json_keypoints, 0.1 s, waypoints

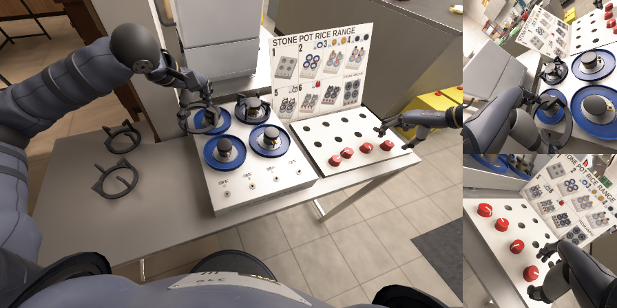R 560 -500 61, -1 0 -100, 73 68 -1, 57, tips 15 11 124, 24 83 125, 7 82 126, -10 40 66, -21 39 59. L 510 139 186, 3 6 -100, -87 49 1, 96, tips 16 14 121, 21 -94 127, 5 -116 123, -12 -100 122, -27 -99 105. Base. Camera 123 6 525, 58 5 -82, 9 -100 0
{"right": {"points": [560.7, -500.3, 180.6, 531.9, -526.7, 60.8, 587.8, -474.2, 60.4], "thumb": [15.2, 10.7, 124.1], "index": [24.2, 82.6, 125.5], "middle": [6.6, 82.2, 125.6], "ring": [-9.7, 40.5, 65.8], "little": [-21.1, 39.2, 59.4]}, "left": {"points": [506.6, 131.0, 305.6, 459.6, 167.3, 186.3, 560.6, 110.2, 185.5], "thumb": [16.0, 13.8, 121.3], "index": [20.9, -94.4, 127.5], "middle": [4.5, -116.1, 123.2], "ring": [-12.3, -99.6, 121.5], "little": [-27.3, -98.9, 105.2]}, "base": [0.0, 0.0, 0.000]}

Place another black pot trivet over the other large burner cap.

{"right": {"points": [560.2, -499.8, 180.7, 531.3, -526.2, 60.9, 587.5, -473.4, 60.5], "thumb": [15.3, 10.0, 124.1], "index": [24.2, 83.1, 125.5], "middle": [6.6, 83.2, 125.6], "little": [-21.7, 38.9, 59.5]}, "left": {"points": [566.1, 96.7, 290.9, 522.9, 133.0, 171.5, 621.4, 83.6, 171.8], "thumb": [12.6, 7.6, 122.4], "middle": [5.3, -98.1, 126.2], "ring": [-12.3, -99.4, 121.5], "little": [-27.5, -100.0, 105.0]}, "base": [0.1, 0.0, 0.000]}
